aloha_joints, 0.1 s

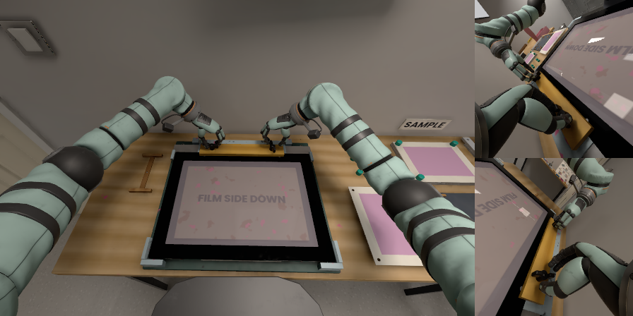R joints 50 29 -26 74 97 -92 -15, 557 -117 184, -1 0 -100, 31 95 -1, 29, tips 13 18 104, 18 60 105, 3 61 105. L joints 64 27 -45 54 118 -89 -44, 564 83 169, 2 0 -100, 10 99 0, 17, tips 26 -25 104, 13 -57 106, 3 -52 105. Torso joints 304. Base. Head 0 48. Camera 110 0 676, 61 0 -79, 0 -100 0
[1.110, 0.474, -0.787, 0.943, 2.066, -1.562, -0.771, 0.21, 0.026, -0.025, 0.104, 0.013, -0.057, 0.106, 0.003, -0.052, 0.105, 0.871, 0.498, -0.458, 1.298, 1.688, -1.610, -0.255, 0.36, 0.013, 0.018, 0.104, 0.018, 0.060, 0.105, 0.003, 0.061, 0.105, 0.304, 0.000, 0.000, 0.000, 0.001, 0.839]

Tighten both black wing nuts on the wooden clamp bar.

[1.110, 0.471, -0.791, 0.940, 2.085, -1.590, -0.778, 0.02, 0.013, -0.026, 0.104, 0.017, -0.052, 0.105, 0.003, -0.052, 0.105, 0.859, 0.489, -0.462, 1.296, 1.670, -1.592, -0.267, 0.29, 0.013, 0.022, 0.104, 0.018, 0.057, 0.105, 0.003, 0.059, 0.105, 0.304, 0.000, 0.000, 0.000, 0.000, 0.839]
